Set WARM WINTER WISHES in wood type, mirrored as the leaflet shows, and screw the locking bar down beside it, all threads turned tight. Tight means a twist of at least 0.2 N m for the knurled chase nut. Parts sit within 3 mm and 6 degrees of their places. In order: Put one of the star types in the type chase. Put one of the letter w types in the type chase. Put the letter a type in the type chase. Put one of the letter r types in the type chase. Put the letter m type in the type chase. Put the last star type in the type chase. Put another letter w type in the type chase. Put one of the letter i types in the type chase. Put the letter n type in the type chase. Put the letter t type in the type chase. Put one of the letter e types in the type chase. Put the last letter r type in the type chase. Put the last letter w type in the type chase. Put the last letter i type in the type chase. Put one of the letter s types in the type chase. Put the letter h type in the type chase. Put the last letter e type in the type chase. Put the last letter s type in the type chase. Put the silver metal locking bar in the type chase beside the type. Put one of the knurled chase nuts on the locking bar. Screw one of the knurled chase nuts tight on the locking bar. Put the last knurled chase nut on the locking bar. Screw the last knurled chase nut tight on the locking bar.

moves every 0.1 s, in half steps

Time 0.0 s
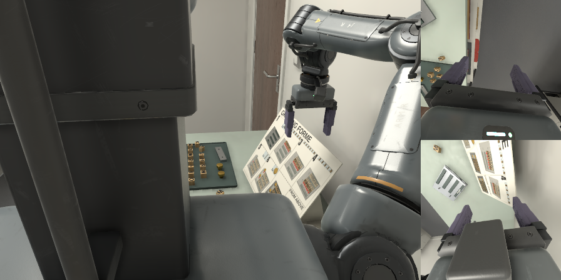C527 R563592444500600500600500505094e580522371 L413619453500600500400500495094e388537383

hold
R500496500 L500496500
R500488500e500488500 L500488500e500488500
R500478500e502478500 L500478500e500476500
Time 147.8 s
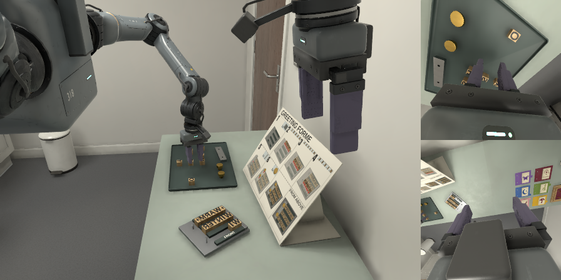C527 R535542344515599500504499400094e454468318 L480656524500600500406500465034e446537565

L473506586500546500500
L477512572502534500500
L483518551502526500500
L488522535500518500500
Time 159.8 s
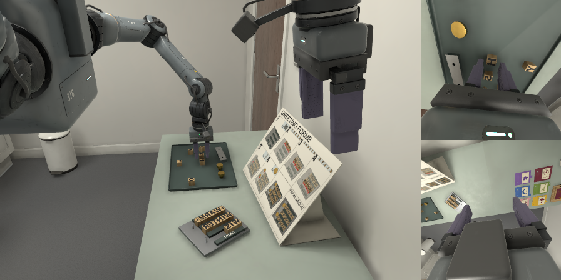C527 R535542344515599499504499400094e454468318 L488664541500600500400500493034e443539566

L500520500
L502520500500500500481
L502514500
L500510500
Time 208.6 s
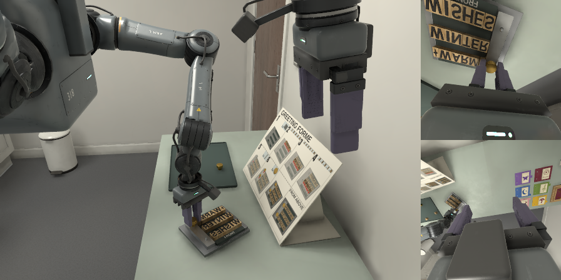C527 R535542344515599499504499400094e454468318 L482661439500600500418500443024e492544495

L498504500500618500500e502496494
L498504500500618500500e498506502
L498504500500618500500e498506500
L498504500500618500500e500500498
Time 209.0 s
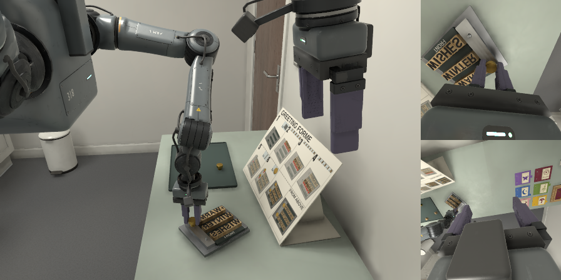C527 R535542344515599499504499400094e454468318 L482661439500600500404500528024e492544495

L498504500500618500500e500502498
L498504500500618500500e503490490
L498504500500618500500
L498504500500618500500
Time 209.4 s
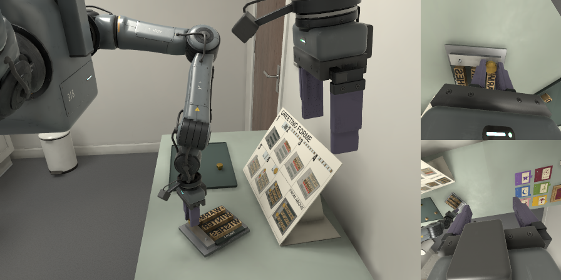C527 R535542344515599500504499400094e454468318 L482662439500600500451500587024e493540492

L498504500500610500500e507448445
L500504500500568500500
L500504500502526500500e500484476
hold
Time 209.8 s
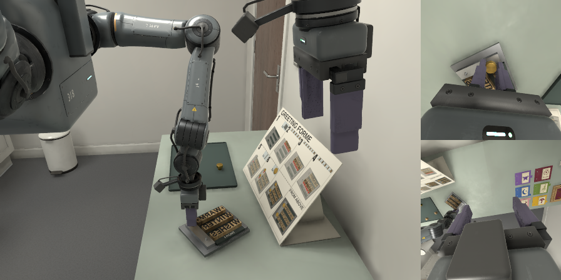C527 R535542344515599499504499400094e454468318 L482662439500600500501500600024e494533484

hold
L500504500500500500510
L500504500500500500509
hold
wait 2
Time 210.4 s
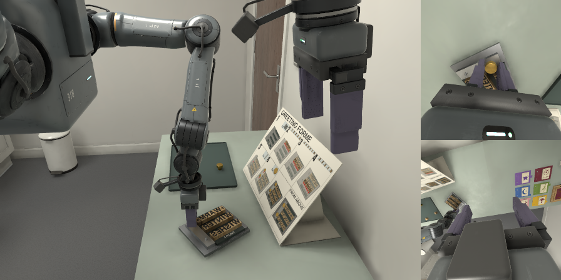C527 R535542344515599499504499400094e454468318 L482662439500600500501500600033e494533484

hold
L500498502500494500500
L500498500500452500500
L500500500500408500500
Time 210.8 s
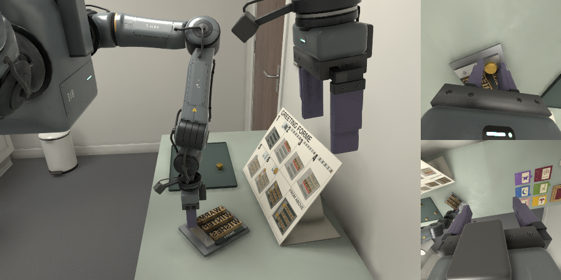C527 R535542344515599499504499400094e454468318 L482662439500600500485500599033e494535486

L500502500500390500500e493552553
L500500500500388500500e489556553
L500500500500386500500
L502500500500386498500
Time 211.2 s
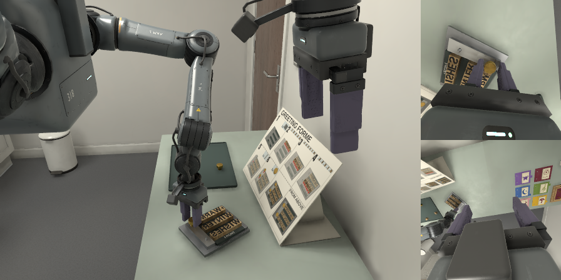C527 R535542344515599500504499400094e454468318 L482662439500600500415500553033e492545496

L500502500500388500500
L500500500500388500500
L500500500500386500500
L500500500500386500500
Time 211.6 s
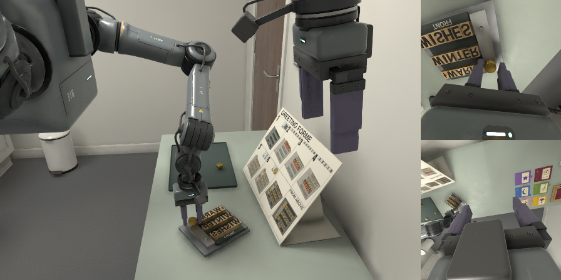C527 R535542344515599500504499400094e454468318 L482662439500600500405500469033e488554502

L500502500500386500500
L500502500500386500500e487526511
L500500500500386500500
L502498500500386500500
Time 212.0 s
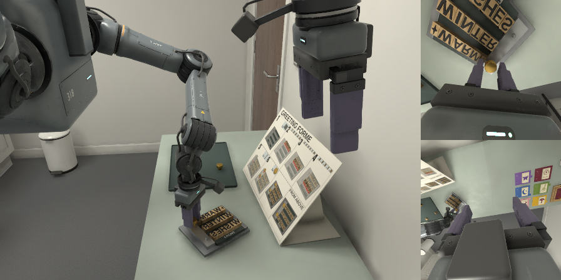C527 R535542344515599499504499400094e454468318 L482662439500600500463500407033e485560506

L498500500500388500500e485528509
L500502500500388500500
L500500498500386500500
L500500500500386500500e494512500
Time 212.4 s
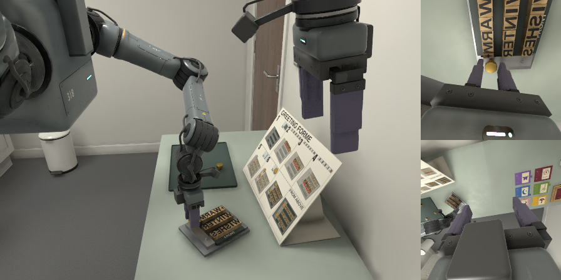C527 R535542344515599500504499400094e454468318 L482662439500600500548500412033e481567508

L500500500500386500500e506492496
L502500500500386500500e506492496
L500500500500386500500e500502498
L500500500500386500500e498502500
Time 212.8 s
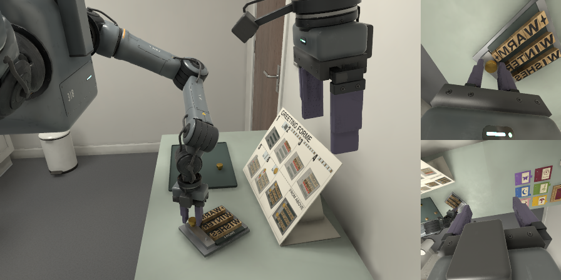C527 R535542344515599499504499400094e454468318 L482662439500600500595500470033e482567508

L500500500500386500500e498502500
L500500500500386500500e502496498
L500500500500386500500e500500500
L502500500500386500500e502498500
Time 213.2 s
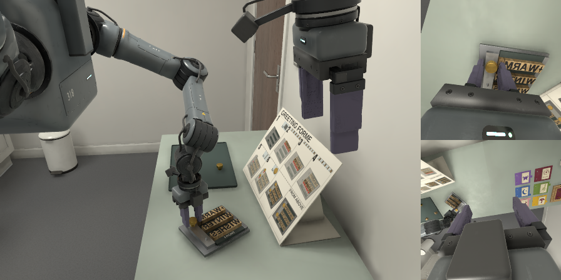C527 R535542344515599499504499400094e454468318 L482662439501600500578500563033e482567508

L500502500500386500500
L500500500500394500467e488518507
L498500500498430500500
L500500500500468500500
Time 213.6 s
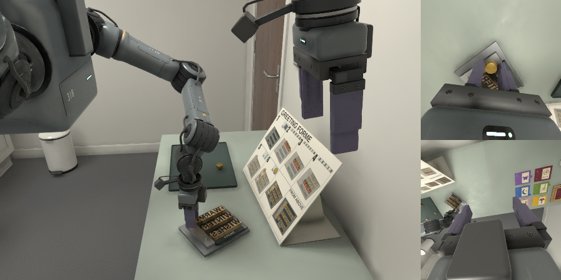C527 R535542344515599499504499400094e454468318 L482662439500600500515500599033e480569509

hold
L500500498500506500500
L500500498498548500500
L500500498500592500500
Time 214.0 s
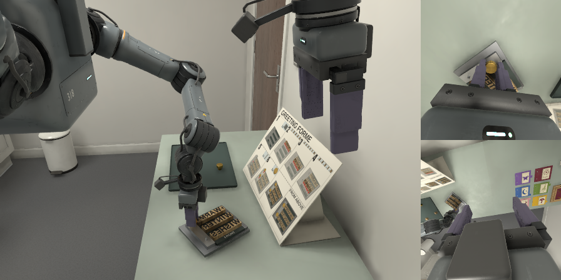C527 R535542344515599499504499400094e454468318 L482662439500600500526500597025e480569508

L500500498500610500500e519468491
L500500498500614500500
L500500498500614500500
L500500498500612500500e519466487
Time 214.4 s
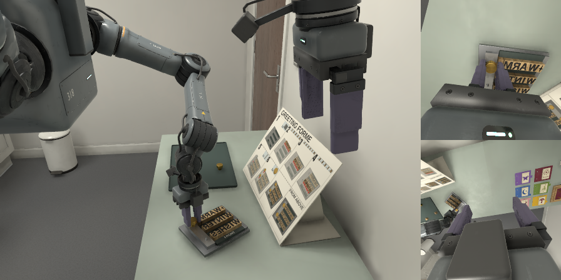C527 R535542344515599500504499400094e454468318 L482662439500600500590500543025e484562506

L500500498500614500500
L500500498500614500500
L498500498500612500500e517466481
L498500498500614500500
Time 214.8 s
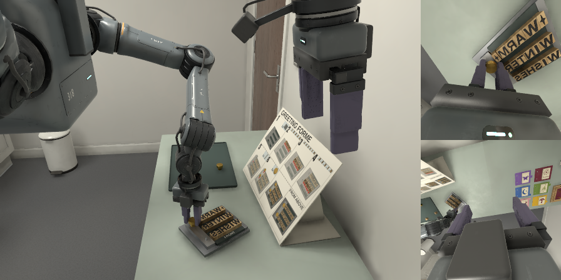C527 R535542344515599500504499400094e454468318 L482662439500600500591500459025e488554502

L498500498500614500500
L498500498500612500500e514462471
L498500498500612500500
L498500500500614500500e507480484
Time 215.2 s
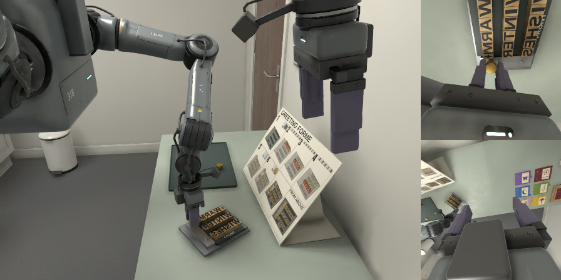C527 R535542344515599499504499400094e454468318 L482662439500600500527500404025e491546497

L498500500502614500500e502496494
L498500500502614500500e502496494
L498500500500612500500e502494494
L498500500500612500500e500500498
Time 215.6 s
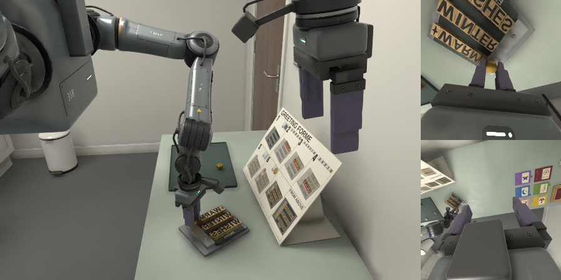C527 R535542344515599499504499400094e454468318 L482662439501600500444500417025e492545496

L498500500502614500500e500500498
L498500500502614500500e500502498
L498500500502612500500e500502500
L498500500500612500500e500500500
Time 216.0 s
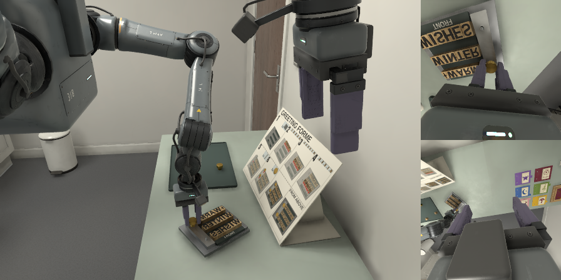C527 R535542344515599499504499400094e454468318 L482662439500600500400500490025e492545496

L498500500500614500500e500500502
L498500500500614500500e498506502
L498500500500612500500e502494494
L498500500500612500500
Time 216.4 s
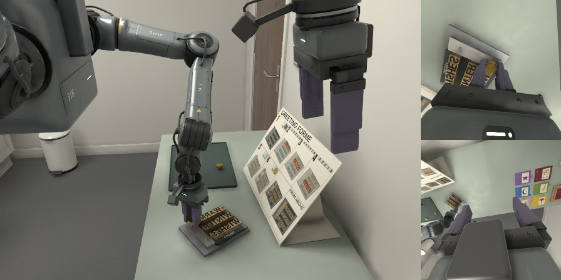C527 R535542344515599499504499400094e454468318 L482662439500600500421500562025e492544495

L498500500500614500500
L500500500500606500500
L500500500500564500500
hold
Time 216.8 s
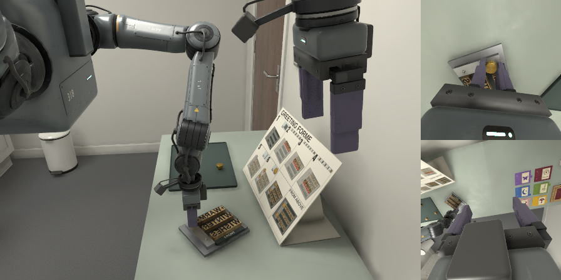C527 R535542344515599499504499400094e454468318 L482662439500600500492500600025e493538489

L500500500502502500500
hold
L500500500500500500500
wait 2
L500500500500500500510
L500500500500500500508
hold
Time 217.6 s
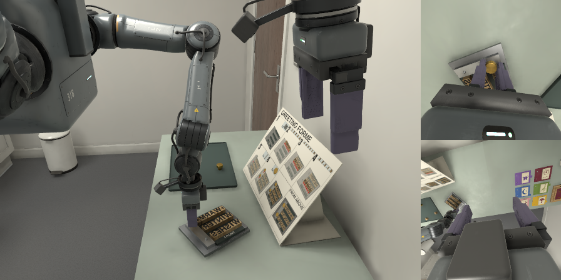C527 R535542344515599499504499400094e454468318 L482662439500600500493500600025e493538489

hold
hold
hold
L500500500500492500500
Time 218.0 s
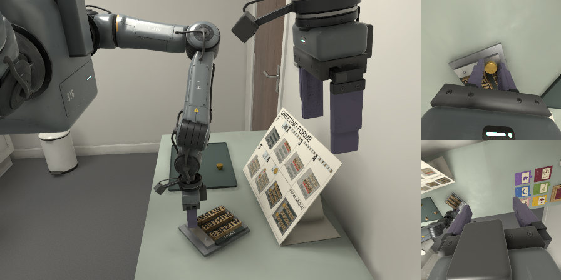C527 R535542344515599499504499400094e454468318 L482662439500600500492500600033e493538489

L500500500500452500500
L500500500500408500500
L500500500500390500500
L500500500500388500500
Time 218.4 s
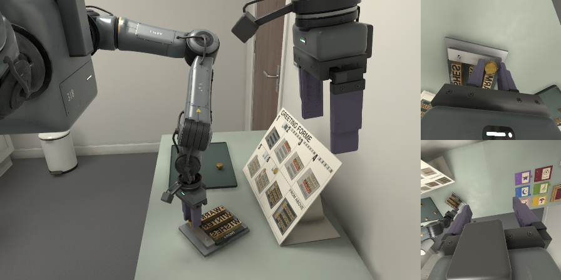C527 R535542344515599500504499400094e454468318 L482662439500600500431500572033e492543494

L500500500500388500500
L500500500500386500500
L500500500500386500500
L500500500500386500500
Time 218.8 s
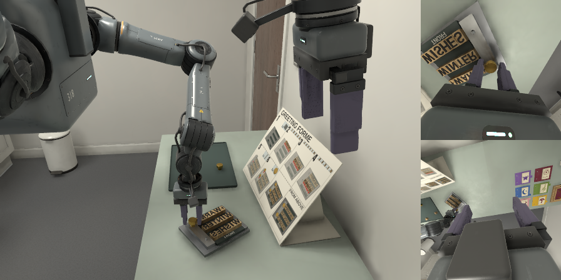C527 R535542344515599500504499400094e454468318 L482662439500600500400500493033e489552501

L500500500500386500500
L500502500500388500500
L500502500500388500500
L498500498500386500500
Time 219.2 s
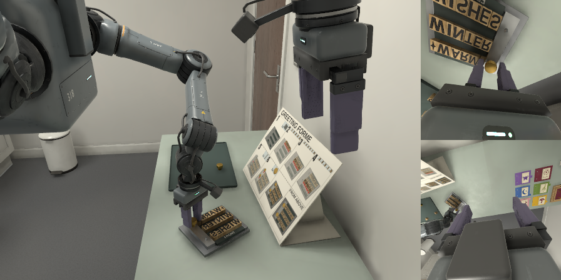C527 R535542344515599500504499400094e454468318 L482662439500600500441500419033e485560506

L500500498500386498500
L500500500500386500500
L500500500500388500500e486522505
L500500502502388500500e498504498
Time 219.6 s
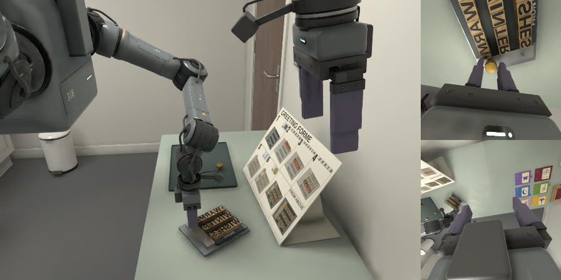C527 R535542344515599499504499400094e454468318 L482662439500600500525500403033e481567508

L500500500500388500500e498504500
L502500500500386500500e500500500
L500500500500386500500e502498498
L500500498500386500500e500500500
